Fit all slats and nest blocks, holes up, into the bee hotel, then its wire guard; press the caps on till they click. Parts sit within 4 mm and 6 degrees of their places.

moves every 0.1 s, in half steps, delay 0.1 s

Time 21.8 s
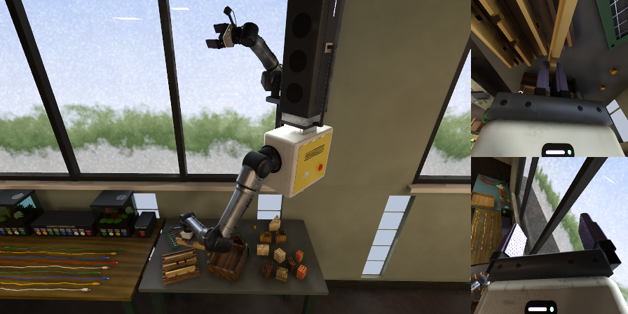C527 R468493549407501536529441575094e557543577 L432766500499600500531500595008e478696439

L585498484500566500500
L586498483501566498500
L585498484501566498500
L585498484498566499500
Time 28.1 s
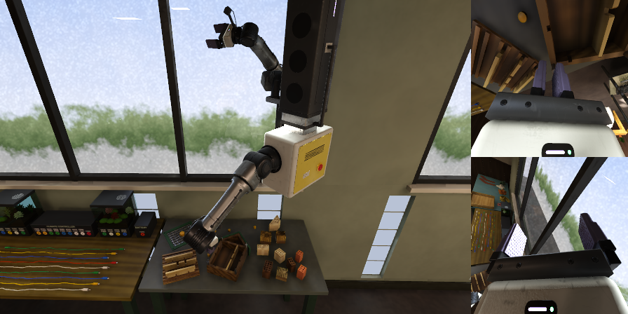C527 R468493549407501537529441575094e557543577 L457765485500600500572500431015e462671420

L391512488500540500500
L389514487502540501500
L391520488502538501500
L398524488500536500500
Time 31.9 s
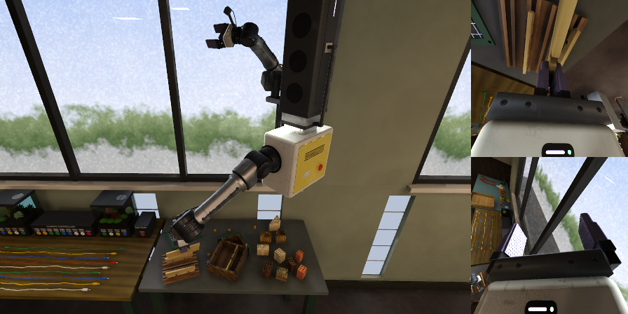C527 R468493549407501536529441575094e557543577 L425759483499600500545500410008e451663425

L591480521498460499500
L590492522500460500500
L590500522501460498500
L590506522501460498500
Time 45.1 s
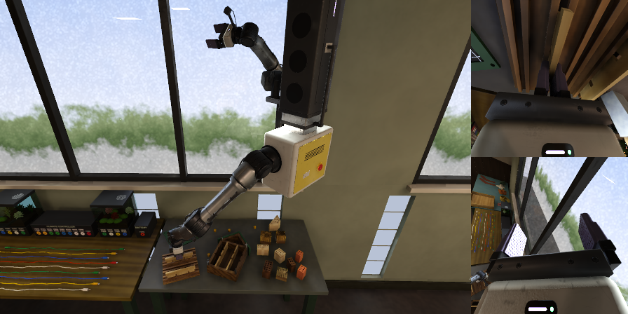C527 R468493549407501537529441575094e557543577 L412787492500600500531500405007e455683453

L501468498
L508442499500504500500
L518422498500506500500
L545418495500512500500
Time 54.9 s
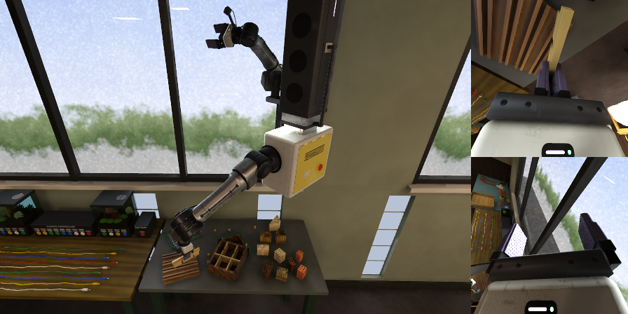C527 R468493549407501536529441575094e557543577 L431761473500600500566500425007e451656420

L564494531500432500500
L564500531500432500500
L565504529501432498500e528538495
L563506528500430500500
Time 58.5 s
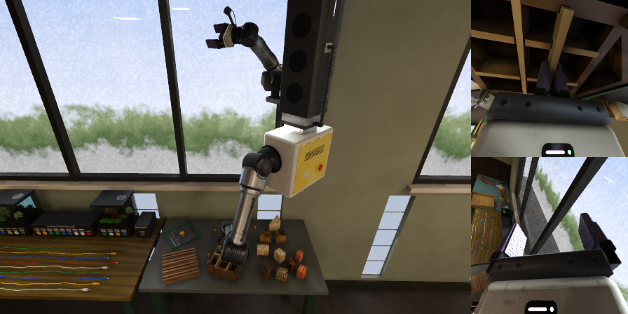C527 R468493549407501537529441575094e557543576 L487781499500600500534500594007e495697427

hold
hold
L499498502
L499496502
L500496500
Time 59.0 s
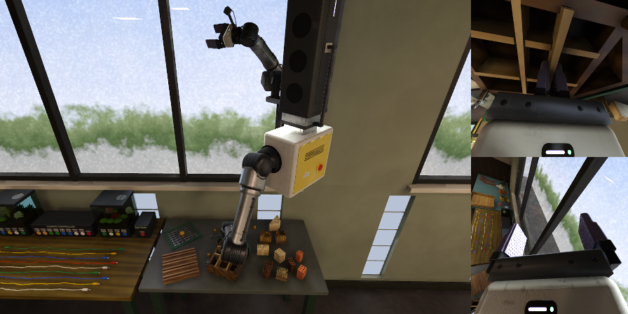C527 R468493549407501537529441575094e557543577 L487781499500600500533500594007e495697427

hold
L500500500
L500504500
hold
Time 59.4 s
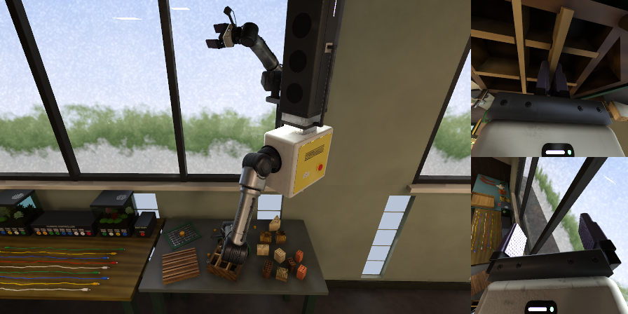C527 R468493549407501537529441575094e557543576 L487781499500600500533500594007e495697427

L500504500
hold
L500502500
hold
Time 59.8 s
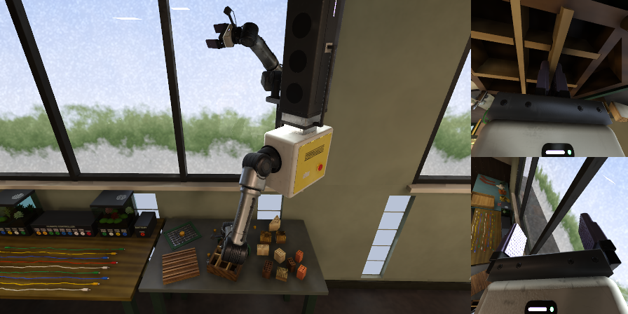C527 R468493549407501537529441575094e557543576 L487782499500600500533500594007e496698427

hold
L500508500
L500516500
L500520500
L500518500500500500510
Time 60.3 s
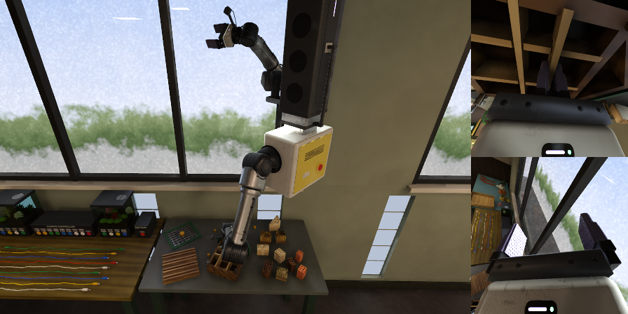C527 R468493549407501537529441575094e557543576 L487784499500600500533500594007e496698428

L500510500500500500508
hold
hold
hold
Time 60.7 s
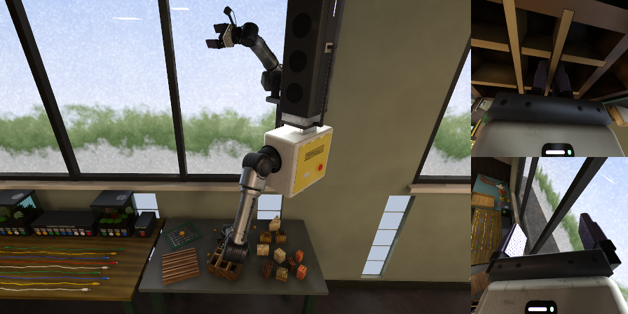C527 R468493549407501537529441575094e557543576 L487786499500600500533500594015e496699429

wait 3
L500484500
L500462500
L504430498500502500500e483478473
L514410498500504500500e480472466
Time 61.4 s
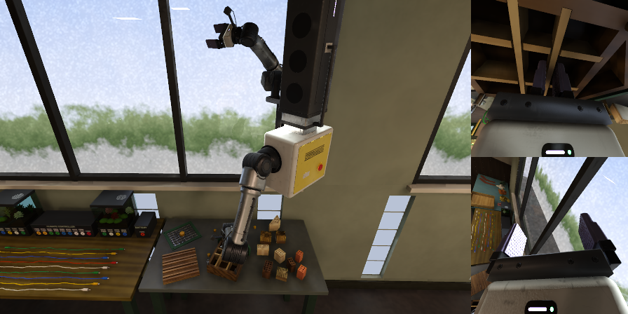C527 R468493549407501537529441575094e557543576 L487782499500600500533500594015e496698428

L544416490500514500500
L580440484500524500523
L604464478500530500500
L612480477500532500500
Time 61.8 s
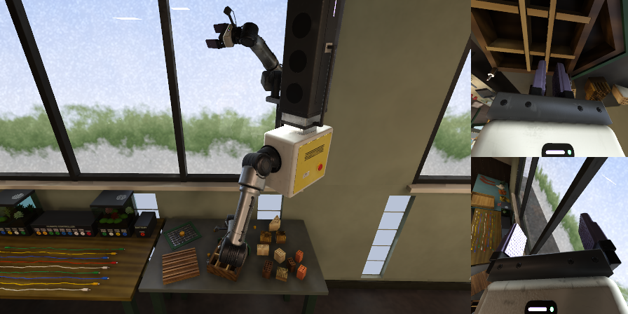C527 R468493549407501537529441575094e557543577 L496766498500600500542500591015e495693420

L615490477498534499500
L615496477498534499500
L614500478500534500500
L615502477500534500500e540506496
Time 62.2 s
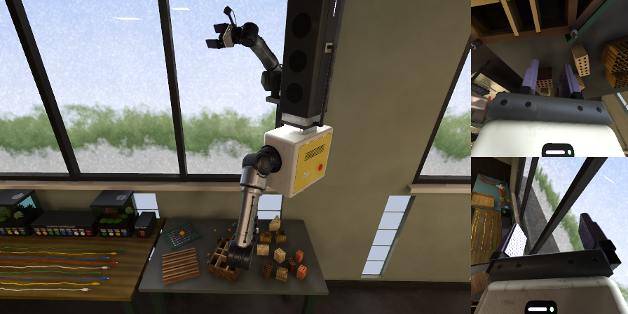C527 R468493549407501537529441575094e557543577 L519763493500600500562500578038e503693417

L613504475500534500500
L611504476500534500500
L613506475500534497500
L614508478501534498500
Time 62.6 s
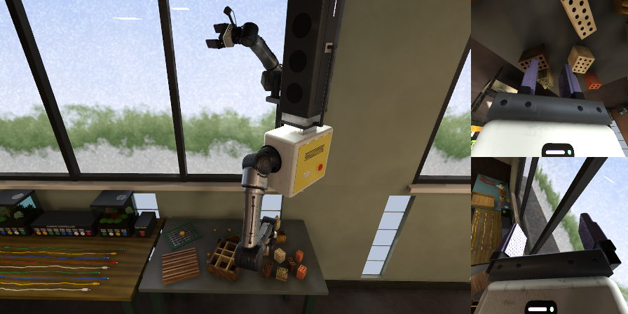C527 R468493549407502537529441575094e557543577 L546763488499600500582500558038e515694417

L611516479500532500500
L607524478500530500500e550514519
L587538481500526500500e539516525
L564546487500520500500
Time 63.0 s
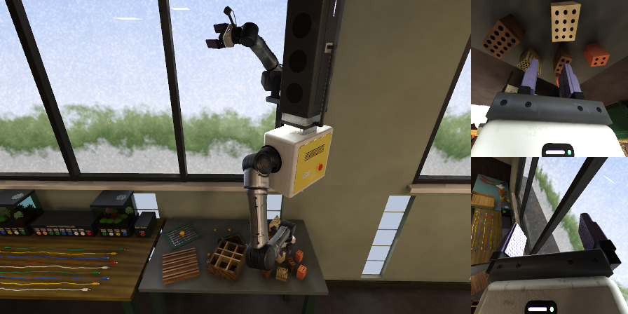C527 R468493549407502537529441575094e557543577 L567767484500600500592500540038e524696419

L535542493
L511532498498504499500
L498518499
hold
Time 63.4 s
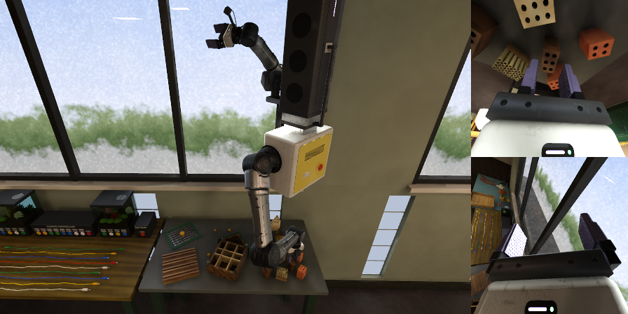C527 R468493549407502537529441575094e557543577 L576775482499600500595501531038e528698423

hold
L500500500
L500502500
L500508500
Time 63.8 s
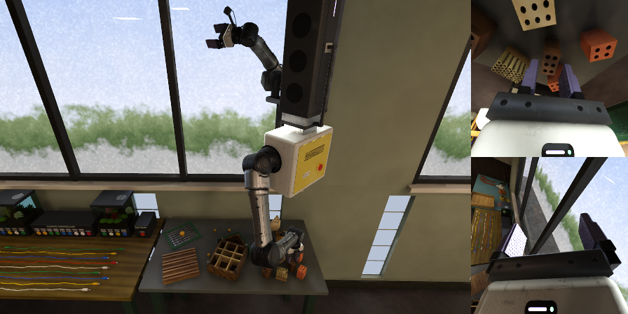C527 R468493549407501537529441575094e557543577 L576776482500600500595500531038e528699423

L500518500
L500528500
L502532501
L500526500
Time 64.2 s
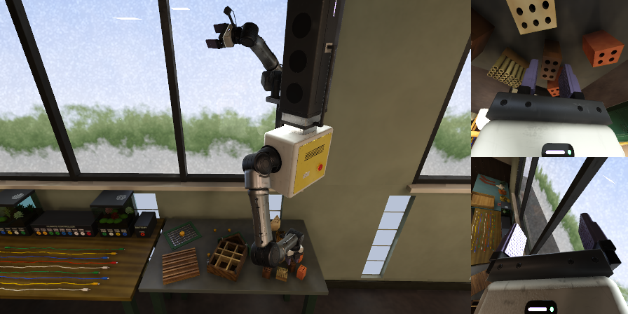C527 R468493549407501537529441575094e557543577 L576780482500600500595500531038e529699425

L500518500
hold
hold
L500500500
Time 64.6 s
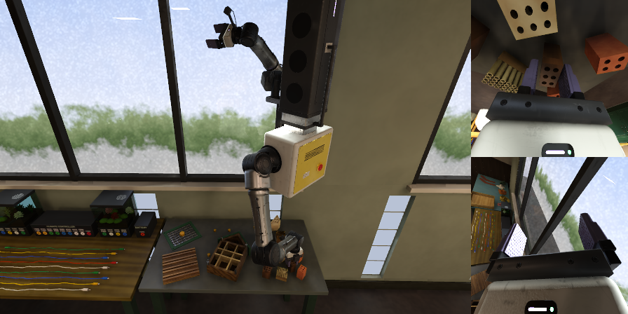C527 R468493549407501537529441575094e557543577 L576784482500600500595500531038e529700426

L500500500500500500462
hold
hold
hold
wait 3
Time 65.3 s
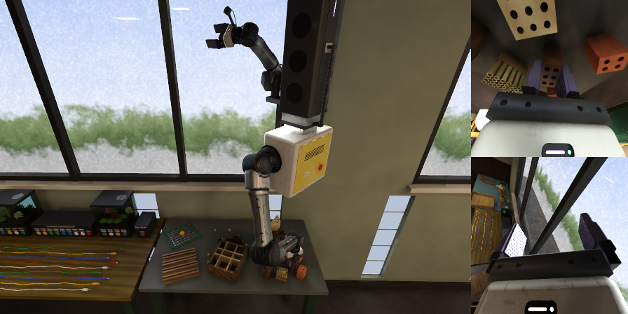C527 R468493549407501537529441575094e557543577 L576784482500600500595500531028e529700426

hold
L500492500
L500478500
L498452499
L496424499e487486473
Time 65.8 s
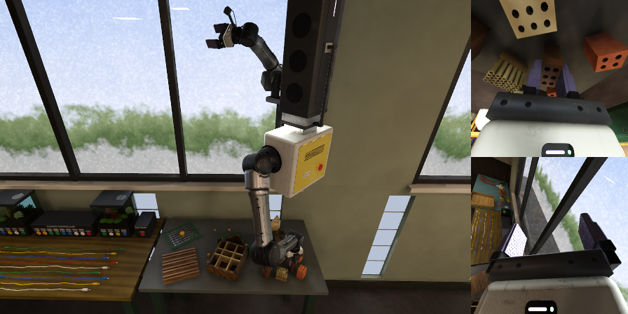C527 R468493549407501537529441575094e557543577 L576782482500600500595500531028e529700425

L484406506500504500500
L465406512500508500500
L440418519500510500500
L419438523500514500500
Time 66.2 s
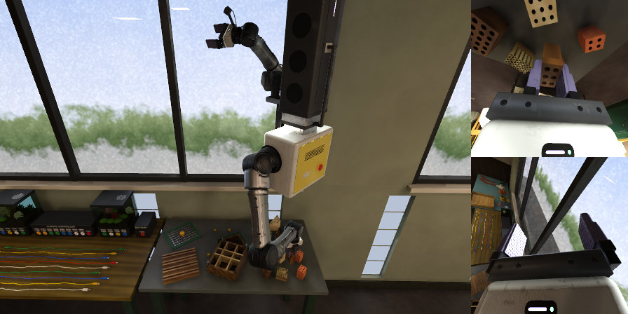C527 R468493549407501537529441575094e557543577 L572764483500600500596500528028e525697420

L405458530502518501500
L398476533502520501500e415502516
L395488533500520500500
L393496532500520500500
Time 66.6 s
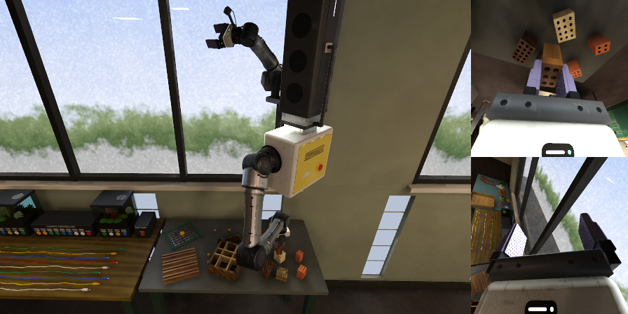C527 R468493549407501537529441575094e557543577 L554754488500600500599500517028e511696420

L393502532500520500500
L396506532499518502500
L397506534499518502500
L395506533500520500500
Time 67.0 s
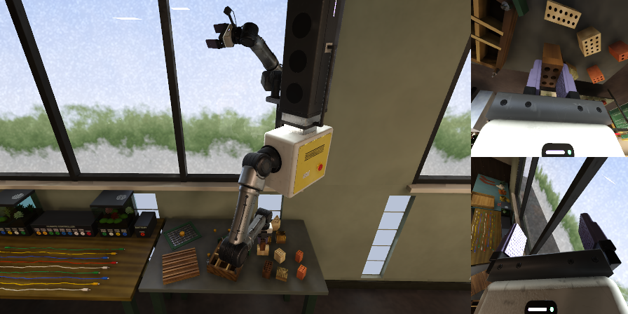C527 R468493549407501537529441575094e557543577 L531754495500600500600500502028e493695424

L395506530500520500500
L395508530502520501500
L396508532502518501500
L396510532500518500500
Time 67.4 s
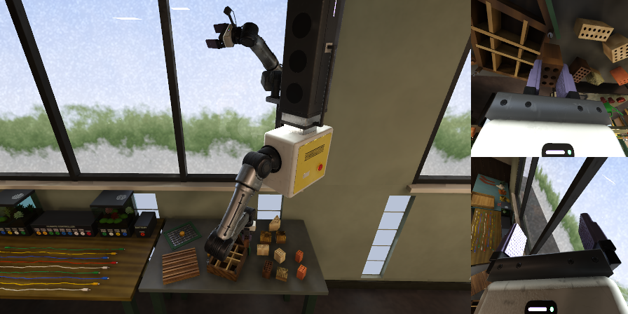C527 R468493549407501537529441575094e557543577 L509755501500600500599500488028e478690428

L396512532500520500500
L398516533500520500500
L406522529500518500500
L422530523500514500500
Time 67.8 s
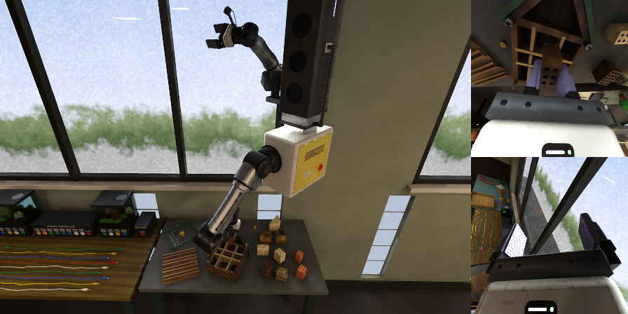C527 R468493549407501537529441575094e557543577 L487758508500600500597500474028e467686433

L448532514500510500500
L477530508
L496520502
L501510498
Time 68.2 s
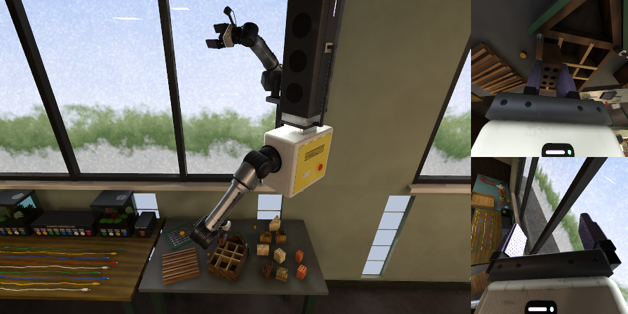C527 R468493549407501537529441575094e557543577 L475764512500600500594500467028e463685438

hold
hold
hold
hold
L502510501
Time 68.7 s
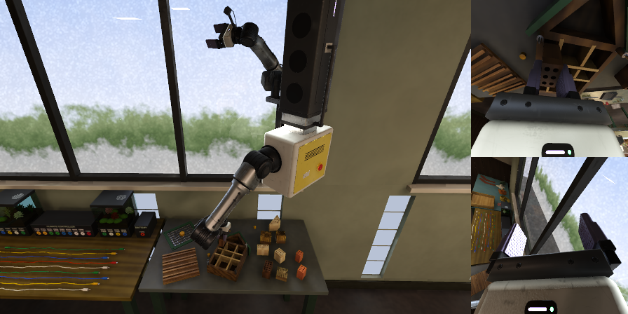C527 R468493549407501537529441575094e557543577 L476766511500600500594500467028e464686438

L503520500
L503530500
L500536500
L500544500
